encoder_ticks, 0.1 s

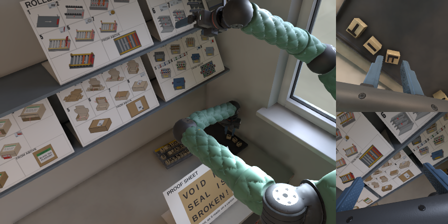R joints 115 -15 -52 80 56 -93 86, 589 439 945, 69 52 -51, 29 -84 -46, 110. L joints 82 28 -108 78 86 -68 -158, 884 135 52, 0 0 -100, 50 86 0, 33. Torso joints 870. Base. Camera -372 643 1442, 74 -8 -67, -15 -99 -5
3356,1882,1453,2955,2690,995,3024,110,2983,2371,823,2939,3031,1279,247,33,870,0,0,2048

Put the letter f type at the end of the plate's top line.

3356,1881,1452,2954,2690,996,3024,110,2970,2368,823,2929,3023,1288,250,33,870,0,0,2048
